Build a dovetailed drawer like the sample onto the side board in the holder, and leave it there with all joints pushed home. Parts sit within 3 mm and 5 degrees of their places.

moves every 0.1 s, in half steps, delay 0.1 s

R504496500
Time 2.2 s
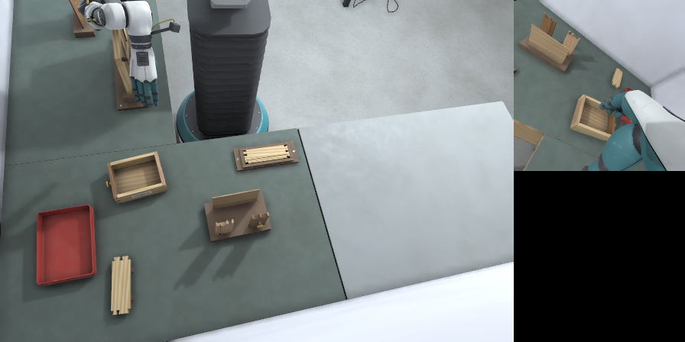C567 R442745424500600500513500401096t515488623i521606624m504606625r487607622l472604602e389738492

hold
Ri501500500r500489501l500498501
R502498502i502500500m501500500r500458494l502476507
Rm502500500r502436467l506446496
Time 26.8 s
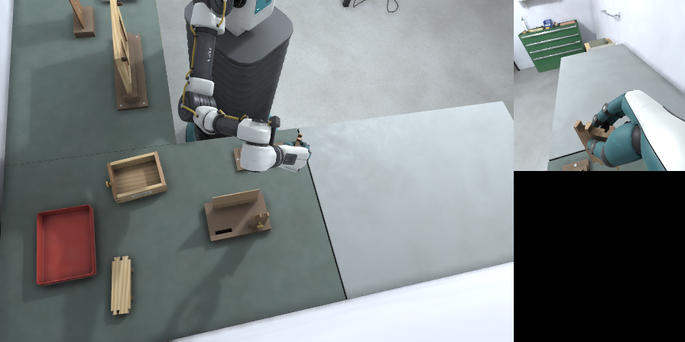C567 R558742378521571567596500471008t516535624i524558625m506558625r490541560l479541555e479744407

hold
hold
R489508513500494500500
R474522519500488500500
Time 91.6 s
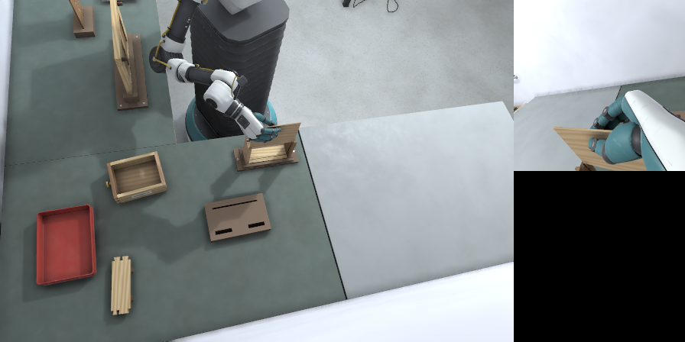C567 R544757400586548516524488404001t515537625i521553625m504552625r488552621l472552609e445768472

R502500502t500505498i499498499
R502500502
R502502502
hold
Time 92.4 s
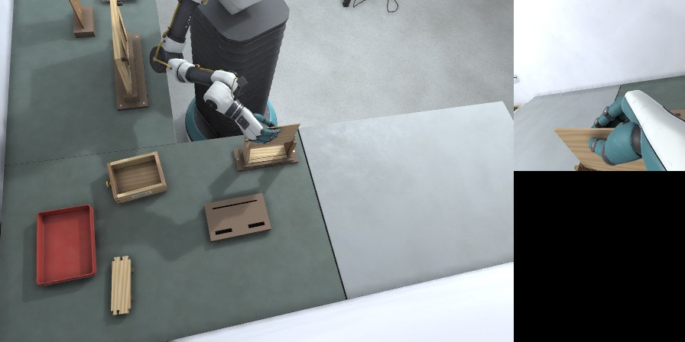C567 R544759400586548516524488404001t515537624i520554625m504552625r488552621l472552609e445768472

hold
hold
hold
R502492500
R502486500
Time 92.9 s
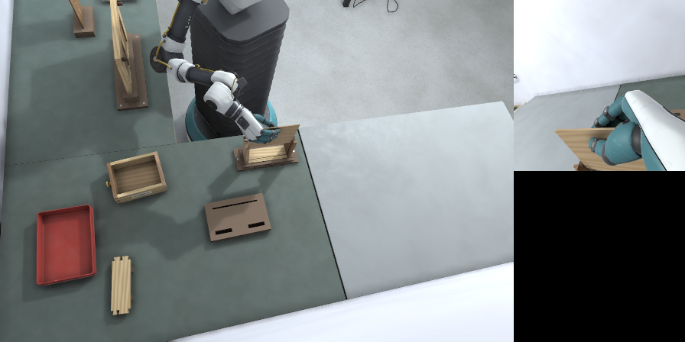C567 R544759400586548516524489404001t515537624i520554625m504552625r488552621l472552609e445768473

R502480502
R502480502
R502480502
R502482502
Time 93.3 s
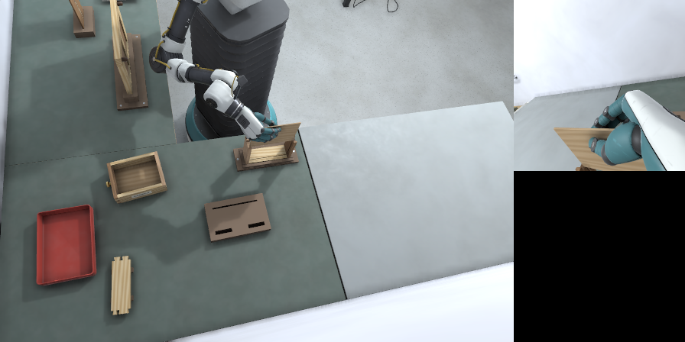C567 R544756400586548516524489404001t515537624i520554625m504552625r488551621l472552609e445767471

R502486502
hold
R502496502
hold
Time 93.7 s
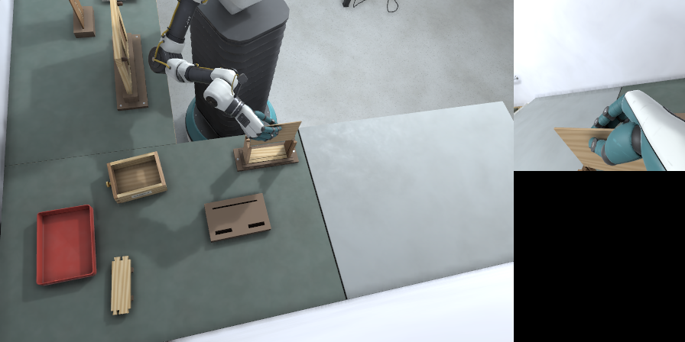C567 R544755400586548516524488404001t515537624i520554625m504552625r488551621l472552609e445767470

hold
hold
R502498502500502498500
R500500500500504496500
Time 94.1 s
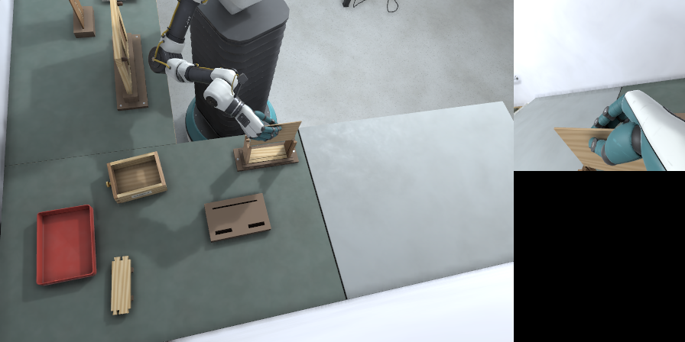C567 R544755400586548516524488404001t515537624i520554625m504552625r488551621l472552609e445767470

R502506500
R502512500500502498500
R502512502
hold
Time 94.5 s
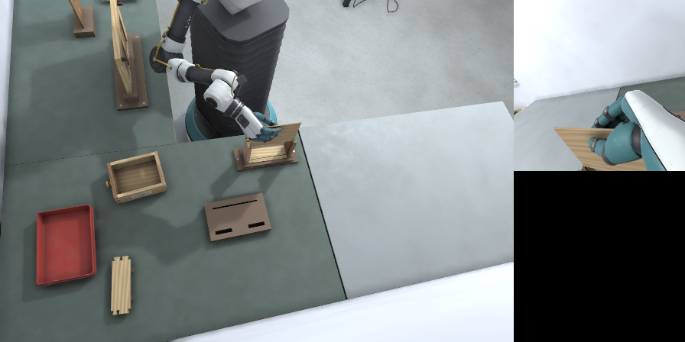C567 R544756400587546514522488403001t515537624i520554625m504552625r488551621l472552609e445768472

hold
hold
hold
R502498502500498498500
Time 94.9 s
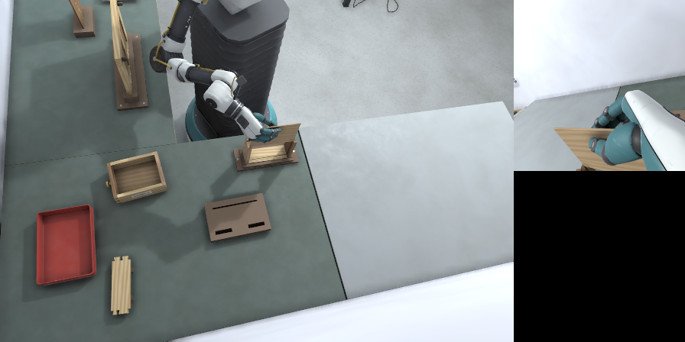C567 R544757400587546514522488403001t515537624i520554625m504552625r488551621l472552609e445768473

hold
R502500502
hold
R502500502
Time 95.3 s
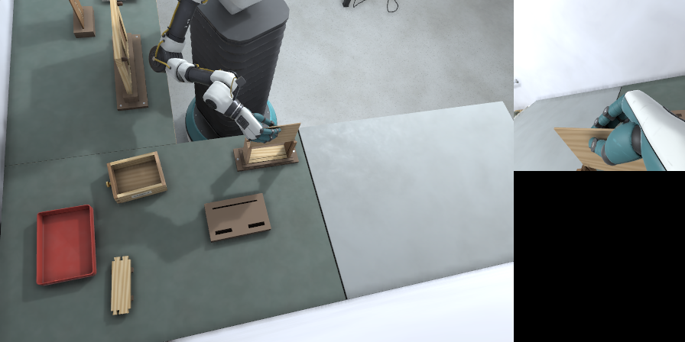C567 R544757400588545515523488403001t515537624i520554625m504552625r488551621l472552609e445768473

R502500502
R502502502
hold
R502500500
